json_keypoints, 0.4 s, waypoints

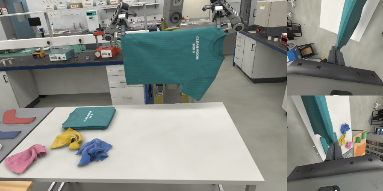R 359 -325 1356, 57 1 -82, 82 1 57, 3. L 350 307 1355, 57 1 -82, -82 -1 -57, 4. Base. Camera 1813 -7 1571, -90 -13 -42, -11 99 -8
{"right": {"points": [290.8, -325.7, 1454.6, 349.5, -325.1, 1349.3, 368.7, -324.8, 1362.6]}, "left": {"points": [281.4, 306.3, 1453.7, 340.4, 307.0, 1348.5, 359.8, 307.3, 1362.0]}, "base": [0.0, 0.0, 0.000]}

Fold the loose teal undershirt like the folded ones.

{"right": {"points": [287.9, -325.9, 1454.9, 348.2, -325.4, 1350.6, 365.4, -325.2, 1362.7]}, "left": {"points": [278.5, 306.5, 1454.2, 339.5, 307.3, 1350.3, 356.2, 307.6, 1362.1]}, "base": [-62.0, 0.0, 0.000]}
